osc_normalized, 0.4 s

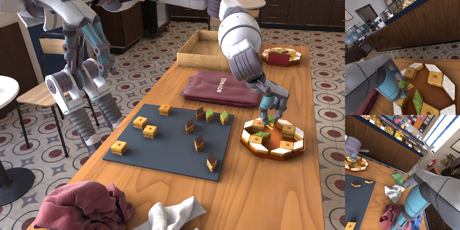R 573 -391 406, 0 0 -100, 100 0 0, 119, tips 21 -14 152, 30 130 154, 6 130 155. L 862 112 71, 0 1 -100, -46 -89 -1, 11, tips 21 -36 153, 23 -80 155, 9 -55 81. Base. Camera 1122 -764 652, -53 65 -54, 79 61 -5

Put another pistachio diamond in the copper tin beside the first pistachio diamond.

[0.000, 0.000, 0.000, 0.000, 0.000, 0.000, -1.00, 0.000, 0.000, 0.000, 0.000, 0.000, 0.000, 0.000, 0.000, 0.000, -0.002, -0.003, -0.135, -0.007, 0.001, 0.007, 1.00, 0.001, 0.009, 0.005, 0.000, 0.000, 0.000, 0.000, 0.000, 0.000, 0.000, 0.000, 0.000]
